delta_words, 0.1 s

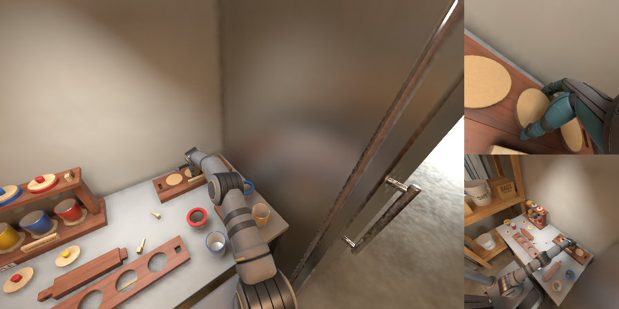R -213 671 696, -2 100 0, -30 -1 95, 76, tips 13 -4 105, 20 85 105, 6 85 105. Base. Camera 711, 0 62 78, 100 0 0

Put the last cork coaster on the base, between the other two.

R right 0 tipaway 0 open 2t499500500i500500500m500501500 B500500500
